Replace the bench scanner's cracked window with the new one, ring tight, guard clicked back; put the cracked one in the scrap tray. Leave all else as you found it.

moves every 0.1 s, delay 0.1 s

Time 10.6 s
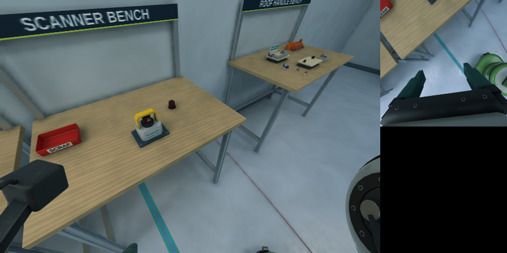C544 R468565255489593535599506513094e513546171 E444544

hold
B502503496
B507509487
B514517476
B521526464
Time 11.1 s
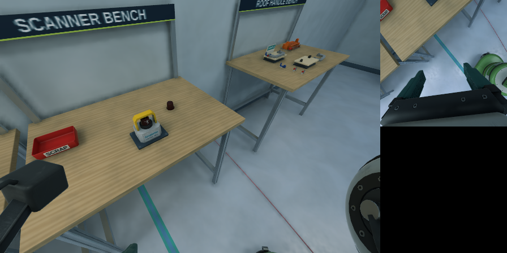C544 R468565255489593535599506513094e515546170 E444544

B527533453
B533538444
B537543437
B540547432
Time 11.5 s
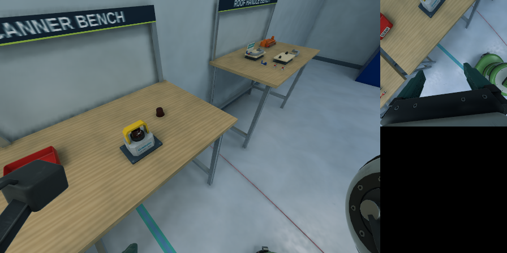C544 R468565255489593535599506513094e517546169 E444544

B542548429
B542548429
B540547431
B537544436
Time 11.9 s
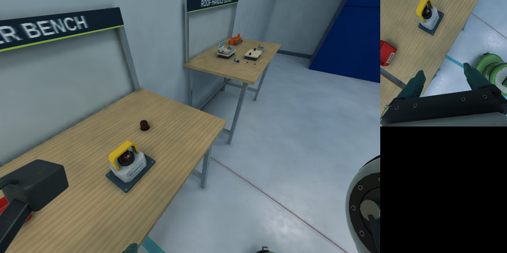C544 R468565255489593535599506513094e517546169 E444544

B534540443
B528534451
B521526462
B515518474
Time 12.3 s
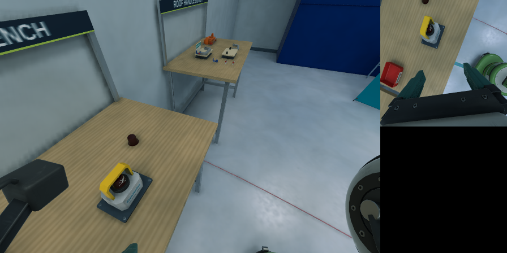C544 R468565255490593535599506513094e515546170 E444544

B508510486
hold
hold
hold
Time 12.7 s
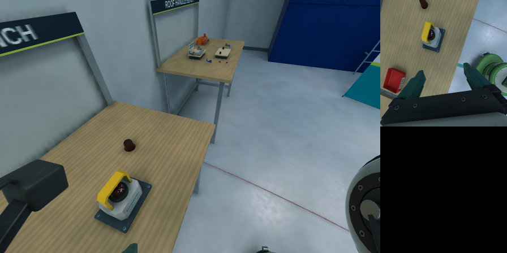C544 R468565255489593535599506513094e513546171 E444544

hold
hold
B500500500 E503501
E521505
E551512
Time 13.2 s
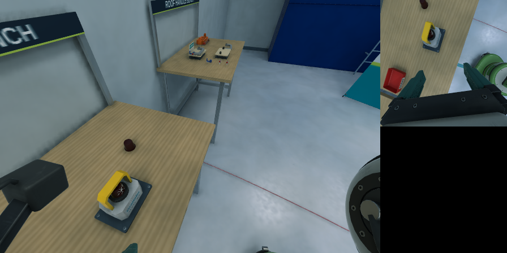C544 R468565255490593535599506513094e513546171 E445544

E580519
E595522
E589521
E563515
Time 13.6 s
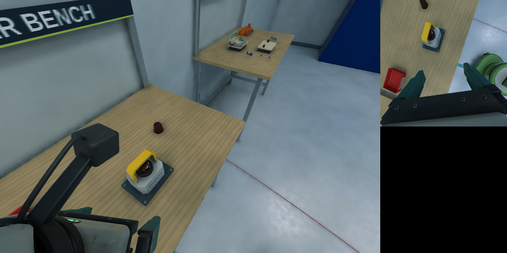C548 R476564264500593537599506485094e496545170 E461548

hold
hold
hold
hold
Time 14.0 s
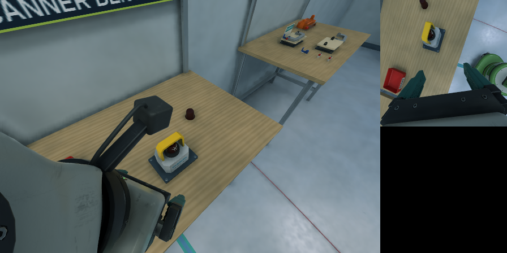C551 R484563269508593536593506464094e483544173 E473551

hold
hold
R500504509500503499460
R499510520500506499500
R499517532500509498500
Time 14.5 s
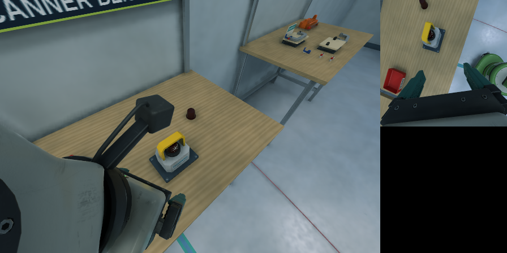C551 R484563270509593536592506462094e482544175 E474551

R498520540501512497500
R498523546502513496500
R498524548502514497500e483513544
R498525549502514497500e485511545
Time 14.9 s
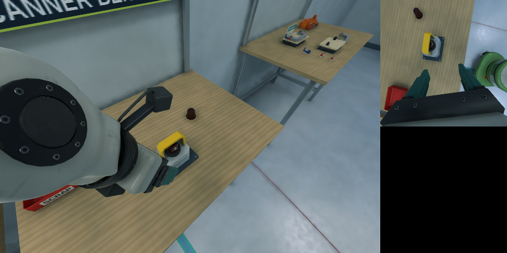C551 R483572286519592534585502448066e474549190 E474551

R498524548503514496500
R498523547503513496500
R498521543503512497500
R499517533503509498500
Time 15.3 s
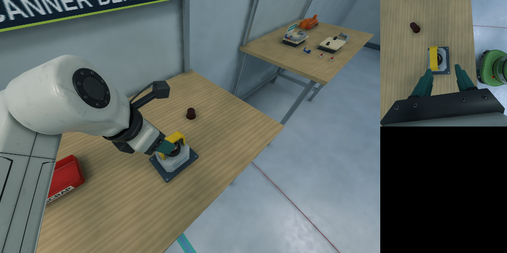C551 R482582306531590532573499431054e469555209 E474551

R499511521502506499500
R499505511501503500500
R500501505501501500500
R500500501
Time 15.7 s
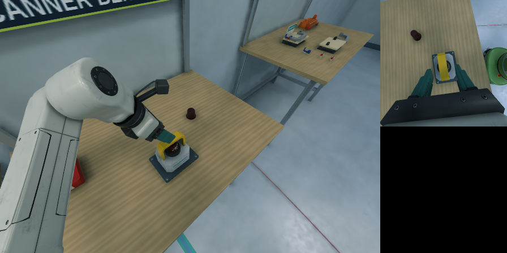C551 R482587317536588531565500424054e468557219 E474551

hold
hold
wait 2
R500506501
R500514502e502504499
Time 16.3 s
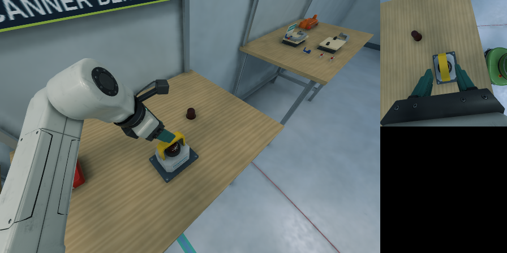C551 R482587317536588531565500424054e468558219 E474551

R502522503
R503526504500499500500
R505524505
R506518505500499500487
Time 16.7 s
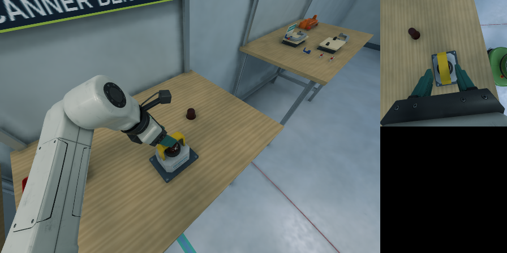C551 R482596318536588531566500424054e470562220 E474551

R506514505
R505511504
hold
hold
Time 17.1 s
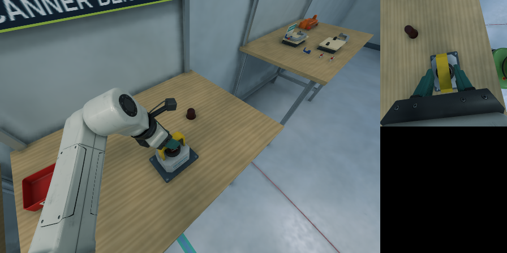C551 R485603320536588532566500425044e471566221 E474551

R500500500
R500500500500500500460
hold
hold
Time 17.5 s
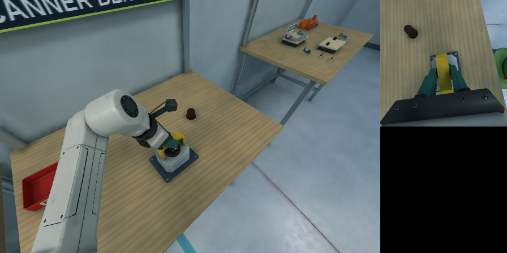C551 R485603320536588532566500425032e471566221 E474551

hold
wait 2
R500494500
R500488500
R499480501e494487502
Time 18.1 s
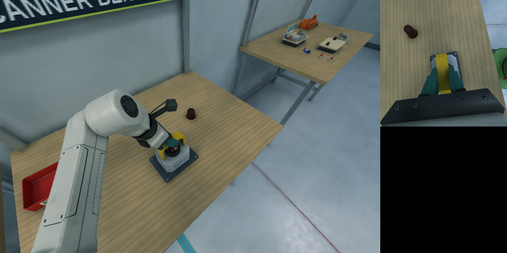C551 R485603320536588532566500425027e471566221 E474551

R497480504
R489484514
R479490524
R471495534
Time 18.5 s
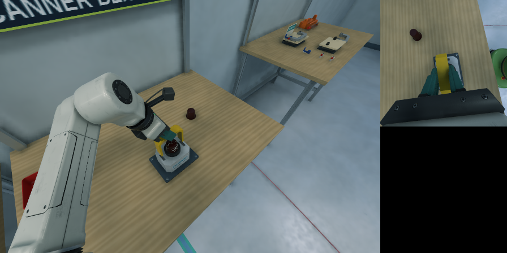C551 R482595323536588531566500425027e469561224 E474551

R468500538e497486539
R469509536e500489538
R473521531
R483535520501500501500
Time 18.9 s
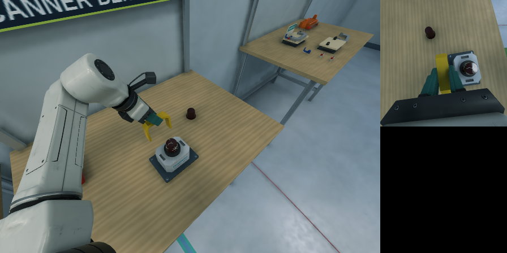C551 R470595338537588531566499425027e468556240 E474551

R493544509
R498539502
R499530499
R500521499
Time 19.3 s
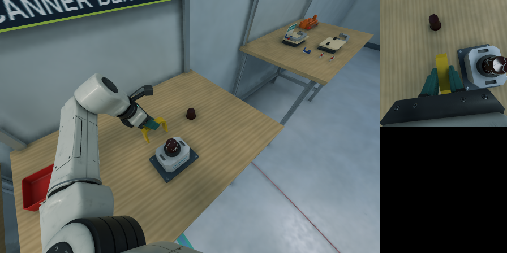C551 R465611343536588532566500425027e471562247 E474551

R500514499e501503500
R500507500
hold
hold
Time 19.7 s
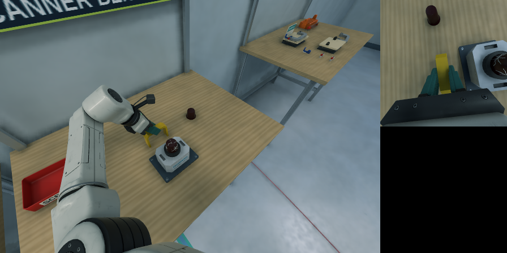C551 R465618343536588532566500425027e472564247 E474551

R501500500500500500515
R501500500500500500513
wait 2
R500500500
hold
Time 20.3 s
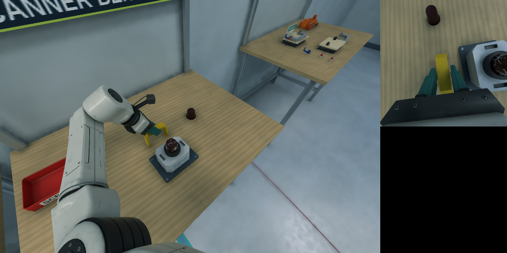C551 R465618343536588532566500425039e472564247 E474551

R500498500500500500534
R499491499
R498483498500501500500
R497482497502507503500
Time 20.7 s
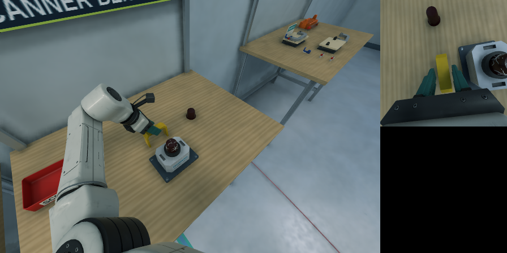C551 R465615343536588532566500425041e472564247 E474551

R498484498504514507500
R498484497506524511500
R498483496508532515500
R499484495509538516500e495485499
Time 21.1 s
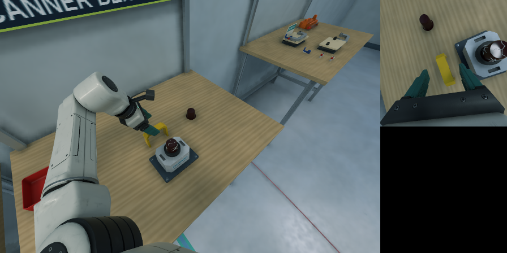C551 R464609342533590529543513411074e470560247 E474551

R501485494509540516500e494483498
R503487493508540516500
R505489491507540515500
R507491490506541514500
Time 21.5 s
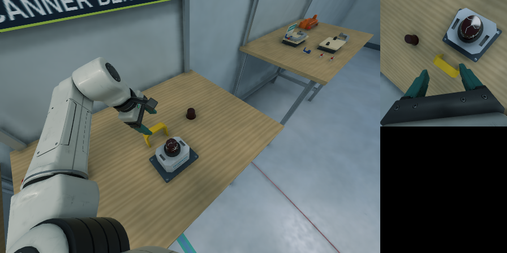C551 R464603339526594523483528406074e468554245 E474551

R509493489505542514500e496488495
R512495488504542513500e496488494
R513496487503542512500e497490494
R514497486503542512500e497492494
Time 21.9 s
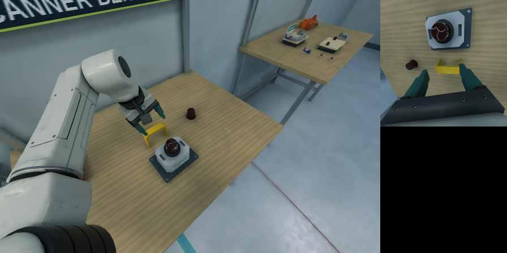C551 R469600334519597516427525436074e467549243 E474551

R515498486502542511500e497491493
R515499486501543510500
R515498486500543509500
R515498486499543508500
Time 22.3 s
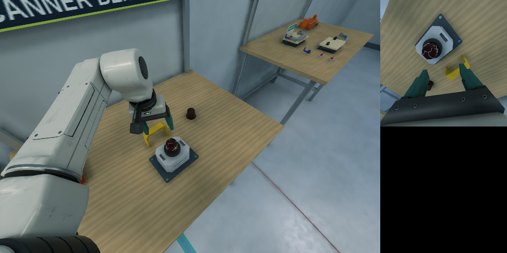C551 R475599328511599510401512493074e465546240 E474551

R515498486499543508500e498488498
R514499486498543507500e498487499
R512501487497543506500e498488499
R510505490497544505500
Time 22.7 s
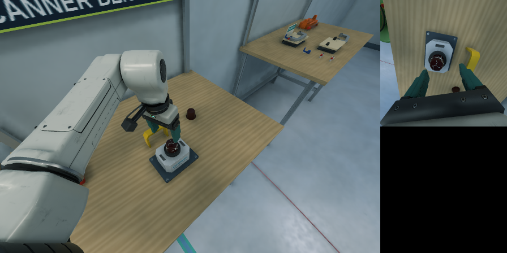C551 R481599322504600503416501554074e465542239 E474551

R508507493498545503496
R505511496499546501500
R503515498500547500500e500502499
R501517499500547500500e500502499
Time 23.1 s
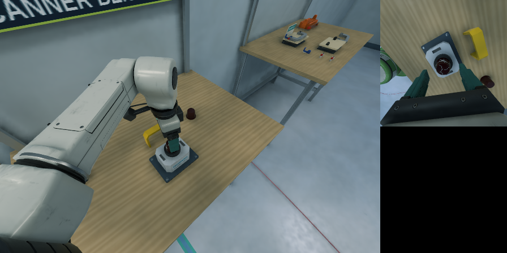C551 R484603320500600500467500594074e465541240 E474551

R500517500500547500500e500503499
R500518500500547500500e501505501
R501518500500546500500e501504502
R501517500500545500500e501504502
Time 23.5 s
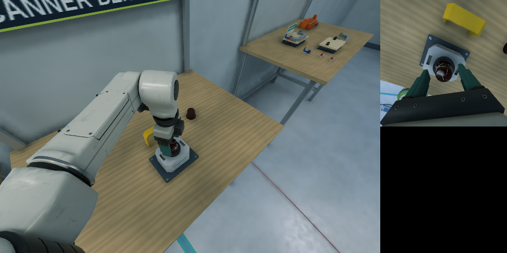C551 R484611320500600500535500594070e465542240 E474551

R500515500501542500500e501504501
R500512500501532500500
R500508500500522500477
R500504500500511500500
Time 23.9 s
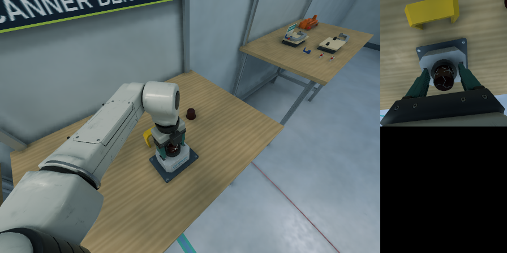C551 R484617320500600500578500563070e465544240 E474551

R500501500500504500500
hold
hold
hold
